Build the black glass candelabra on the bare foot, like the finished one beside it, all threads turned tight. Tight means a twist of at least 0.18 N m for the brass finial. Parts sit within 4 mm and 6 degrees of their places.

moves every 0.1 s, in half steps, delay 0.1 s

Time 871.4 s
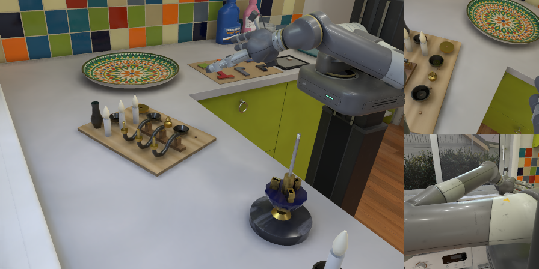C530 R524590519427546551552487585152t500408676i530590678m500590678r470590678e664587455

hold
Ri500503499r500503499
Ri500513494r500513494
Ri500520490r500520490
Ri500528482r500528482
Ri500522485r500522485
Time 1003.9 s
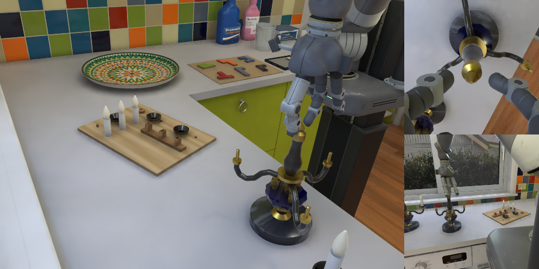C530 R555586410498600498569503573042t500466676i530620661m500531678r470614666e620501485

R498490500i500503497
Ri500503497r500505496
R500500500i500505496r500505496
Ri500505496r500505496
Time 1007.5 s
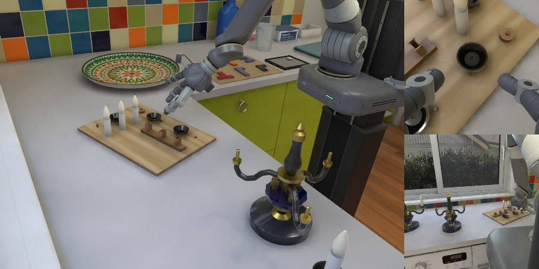C530 R478637529432574498498500600065t500455676i530625657m500543678r470625657e573502510

R494506501
hold
hold
hold
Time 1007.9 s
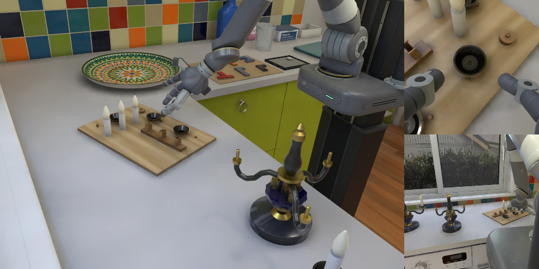C530 R476639529432573498498500600065t500455676i530625657m500543678r470625657e570504509

R490508499
R480518499500498500500
R474526498
R472528500
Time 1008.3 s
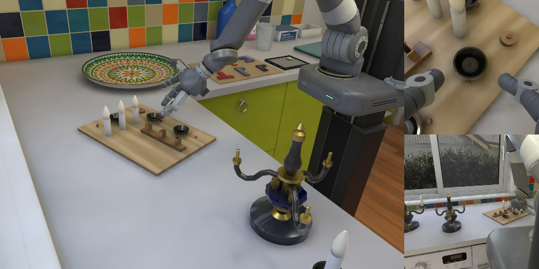C530 R474641529432573498497500600065t500455676i530625657m500543678r470625657e568506509

R472528500500500502500
R476524500
R482518499
R488512498t500504500m500496500e492516489
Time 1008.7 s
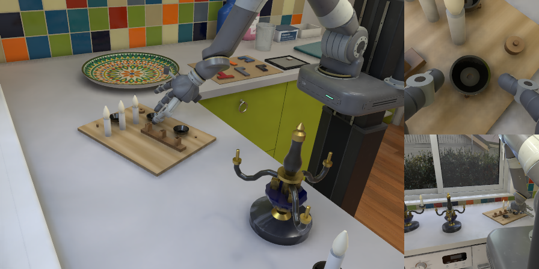C530 R468647529432573498497500600065t500455676i530625657m500543678r470625657e561512507

R494506499t500512500m500488500
R498502500t500503500i500499501m500495500r500499501
Rt500502500i500500501r500500501
Rt500501500m500496500
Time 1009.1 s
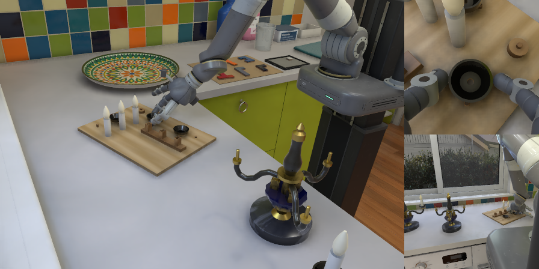C530 R466649529432573498497500600052t500461676i530625657m500536678r470625657e560515506

Rt500505499i500498502m500493499r500498501
Rt500509499i500495505m500487498r500495504
R500500500t500502500i500501499m500499500r500501499
Rt500505499i500500499m500493498r500503498
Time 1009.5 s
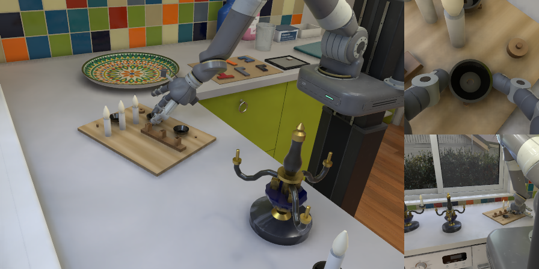C530 R466649529432573498497500600049t500461676i530622659m500534678r470620661e560515506

Rt500509498i500497502m500487497r500500499
Rt500510498i500492506m500484496r500494504
R500498500t500511497i500492506m500484496r500492506
R500482500i500492506r500492506
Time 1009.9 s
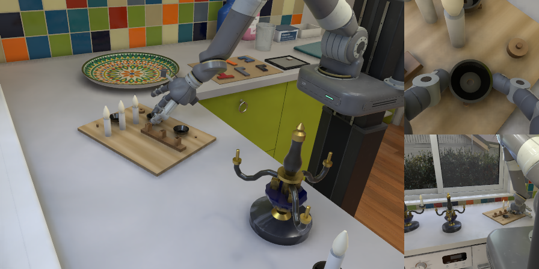C530 R466649529432573498497500600048t500462676i530619661m500533677r470618662e560515506

R500464500i500492505r500492505
R502446498t500511498i500492505m500484496r500492505
R505434493500498500500i500492505r500492505
R513442480500494500500i500492505r500492505
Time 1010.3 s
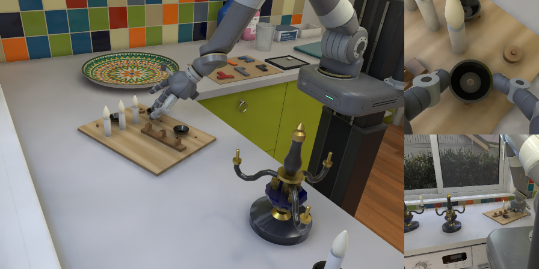C530 R466642529431573498497500600047t500462675i530609668m500533677r470608669e564509509

R522456463500492500500i500492505r500492505
R535468441500486498500i500492504r500493504e547470497
R546472424500482498500i500492504
R551474417500480500500
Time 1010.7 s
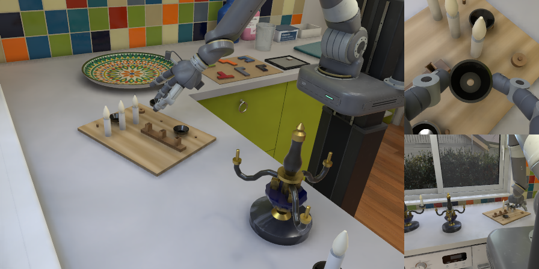C530 R471631520432573493490500599047t500462676i530600674m500533677r470599675e575500512

R551472415498480500500
R552472413498480500500
R552472413500478500500
R552474413500478500500e545480507
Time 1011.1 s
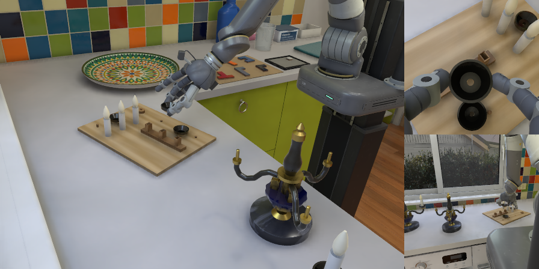C530 R483625501434573483475500597047t500462676i530595676m500533677r470597676e586494513

R552474413498478498500e543482509
R552472413498478498500e540482514
R552472413498480500500e536484518
R554472413498480500500e532486517
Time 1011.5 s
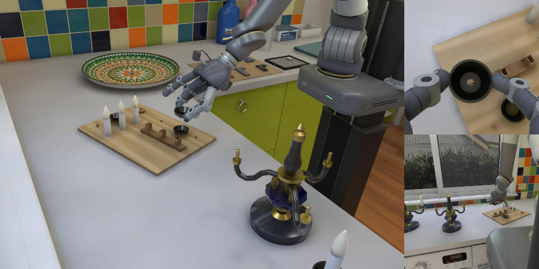C530 R494619482438573472459501591047t500462676i530595676m500533677r470597676e596490514

R554472413498478498500e528488516
R552472413500478498500e524490518
R552472413500480500500
R552472413498478500500
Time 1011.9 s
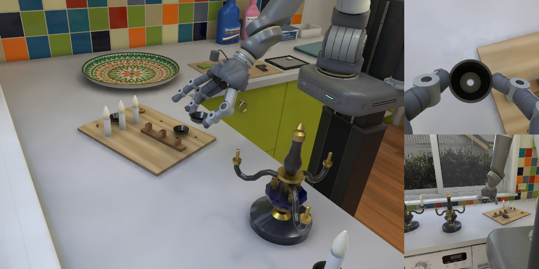C530 R506613462443573462446501584047t500462676i530595676m500533677r470597676e603487517

R554472413498478500500
R549472416498480498500
R549476416498480498500
R541478427498482500500
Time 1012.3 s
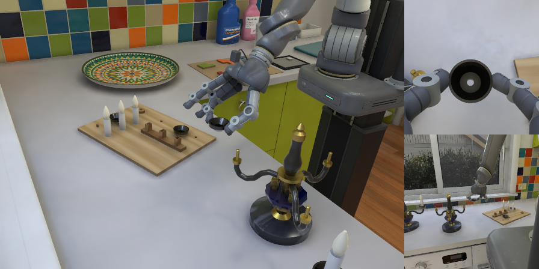C530 R518606443450573454433502574047t500462676i530595676m500533677r470597676e605486520

R537484441500484500500
R529498458500488500500
R517514470498492500500
R511524481
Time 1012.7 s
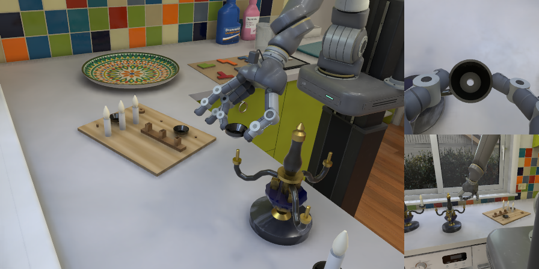C530 R525603430456573448425502566047t500462676i530595676m500533677r470597676e604486521

R503524494
R502514500
hold
hold
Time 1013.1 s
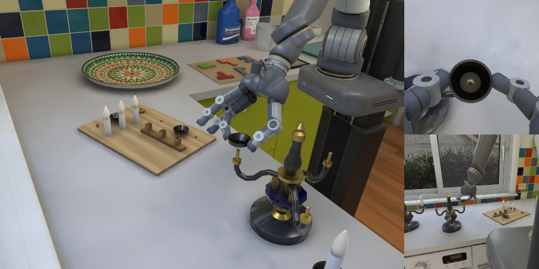C530 R527608427457573447424502565047t500462676i530595676m500533677r470597676e604488516

hold
R500502500
R500506500
R500510498502498498500
R498512498
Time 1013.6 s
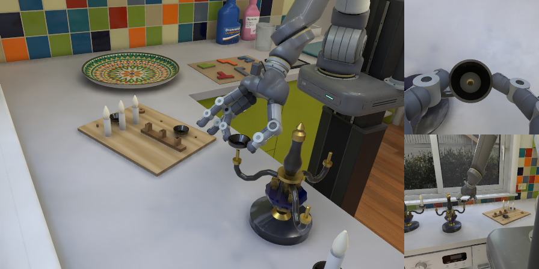C530 R527609427457573447424503565047t500462676i530595676m500533677r470597676e604488515

R498510500
R502510500
R502510500
R500512502
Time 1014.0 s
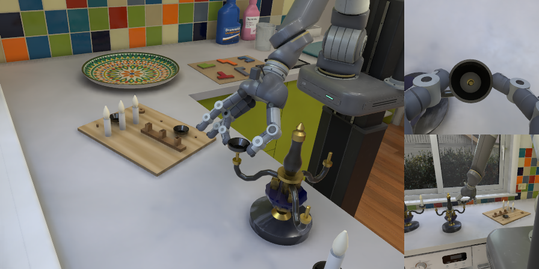C530 R527611427458574447424502564047t500462676i530595676m500533677r470597676e602489514

R500512500
R500510500
R500510500e509504481
R500510500e509504481
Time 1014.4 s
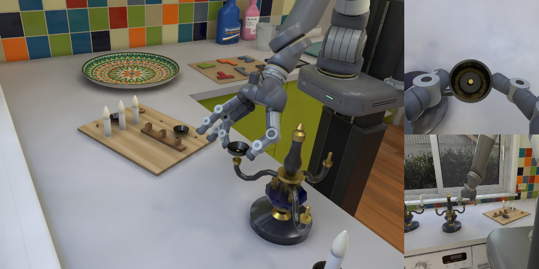C530 R527614427458574447424502564047t500462676i530595676m500533677r470597676e602489512

R500510498e504504486
R500510502e500504490
R500510502e500504490
R500510500e500504490
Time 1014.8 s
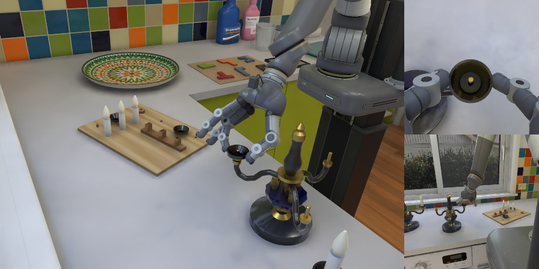C530 R527616427458574447424502564047t500462676i530595676m500533677r470597676e603490508

R500508498e501504492
Re501502496
hold
hold
hold
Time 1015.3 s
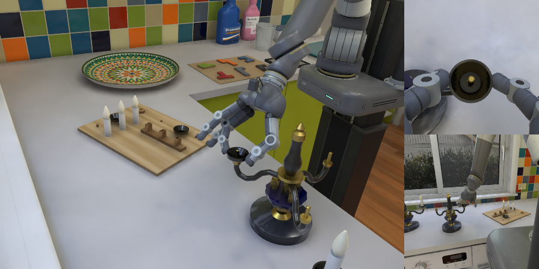C530 R527617427458574447424502564047t500462676i530595676m500533677r470597676e603491507

Rt500506499m500492498
R500500502500500502500t500499500m500499500
Rt500498500m500501500
Rt500497500m500502500
R500500500t500496500m500503500
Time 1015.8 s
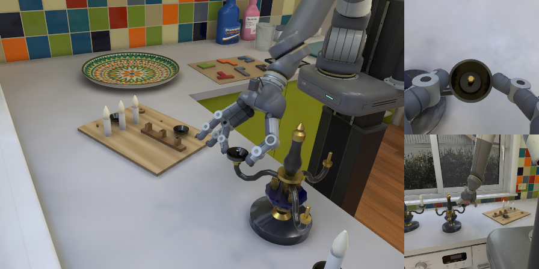C530 R527617427457573447424502564050t500461676i530595676m500534678r470597676e604491506

R502498500t500493500i500508496m500508500r500508496
R507490507t500494500i500518490m500508500r500516491
R512480514t500496500i500520488r500520487
R515474520i500518488r500516488
